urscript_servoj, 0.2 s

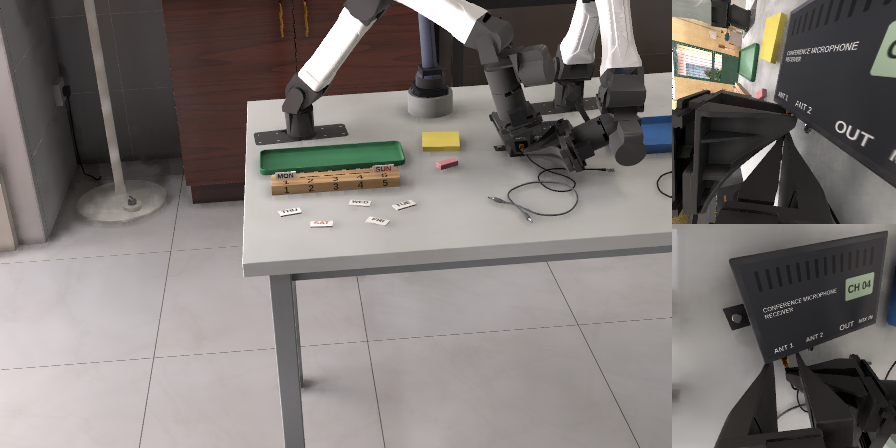R joints 53 38 78 49 82 59, 299 112 809, 6 30 -95, 9 95 30, 28. L joints 7 32 110 50 27 -10, 323 120 807, -20 -88 -44, 3 44 -90, 3. Camera 2025 -494 1624, -87 12 -48, 16 99 -5
servoj([0.9176, 0.6561, 1.3569, 0.8487, 1.4333, 1.0351]) # right
rq_move(159) # right
servoj([0.1136, 0.5624, 1.9195, 0.8770, 0.4682, -0.1736]) # left
rq_move(243) # left

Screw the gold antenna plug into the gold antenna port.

servoj([0.9121, 0.6150, 1.4458, 0.7445, 1.4082, 1.0362]) # right
rq_move(255) # left
